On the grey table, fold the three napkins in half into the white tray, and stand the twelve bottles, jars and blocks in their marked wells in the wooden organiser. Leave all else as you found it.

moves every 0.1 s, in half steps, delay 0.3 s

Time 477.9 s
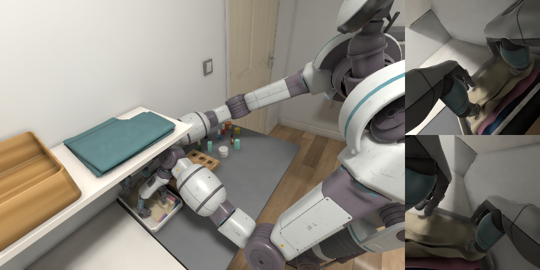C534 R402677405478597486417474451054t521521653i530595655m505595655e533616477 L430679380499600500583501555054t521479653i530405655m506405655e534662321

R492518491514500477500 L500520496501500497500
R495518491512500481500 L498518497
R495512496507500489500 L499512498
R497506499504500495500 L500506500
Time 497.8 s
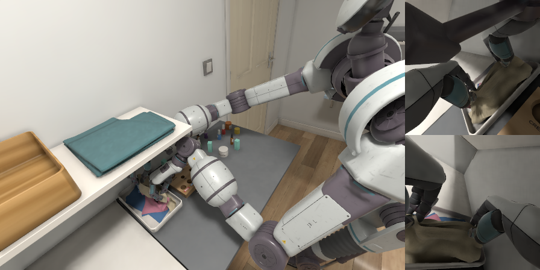C534 R407671409480597489416477452000t522550652i528572655m506569654e537614485 L437671386484598490583519553000t522446651i529429654m506433653e539665325

hold
R500498500
hold
R498496501498502504500 L500496500498500501500e493498493
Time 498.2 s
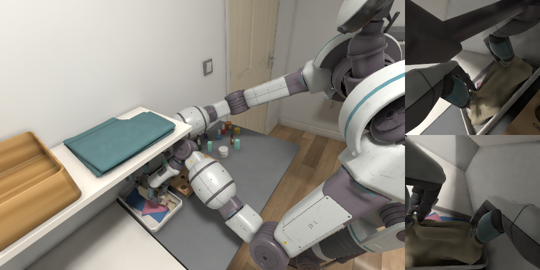C534 R406672409483598490415480451000t522550652i528572655m506569654e536614484 L436672385486599491583517553000t522446651i529429654m506433653e539665325

R497488499495502508500 L499486498495500508500
R499478498493500511500m501489495 L499476498491500512500
R500466496490500518500 L501468497489502516500
R499462498488502522500 L500462496487502520500
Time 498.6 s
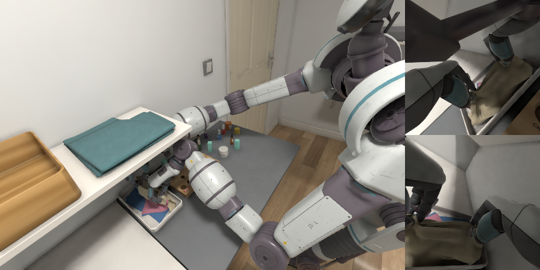C534 R406671409481598489415478452000t522550652i528572655m506569654e537615484 L436671385485598490583518553000t522446651i529429655m506433653e538665323

R500458496487502525500 L499458494486502523500
R499454494485502526500 L497454495485500526500
R500454496485502526500 L500454496485500526500e486490478
R500454496485502526500 L500452496484502524500
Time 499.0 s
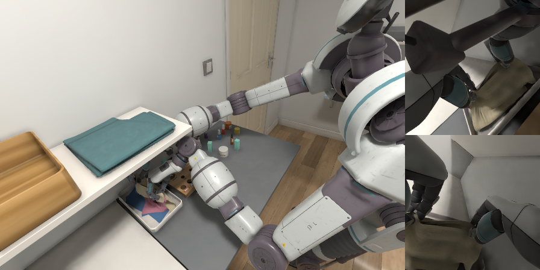C534 R405665408470594483418466454000t522550652i528572655m507569654e540617487 L435665384474595483581531550000t522446651i529429655m506433653e537664321

R500452496488502526500 L500452496484504524500
R501454494487504525500 L501454494485504526500
R500452496487504525500 L501454494485502526500
R501454494489502523500 L501456494486502523500e484486474
